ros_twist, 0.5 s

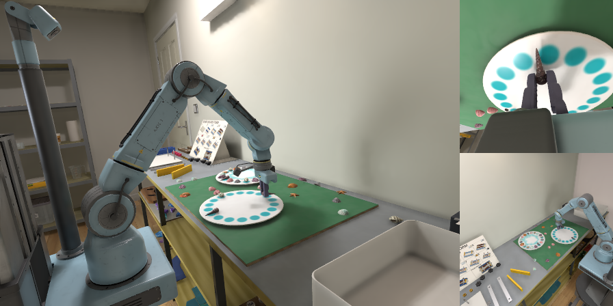R 566 15 890, -1 0 -100, -23 -97 0, 15. Camera 58 -699 1221, 46 86 -20, 87 -49 -9

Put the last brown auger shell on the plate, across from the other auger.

twist: {linear: {x: 0.007, y: -0.027, z: -0.025}, angular: {x: 0.00, y: 0.00, z: -0.07}}
gripper: {position: 0.008}
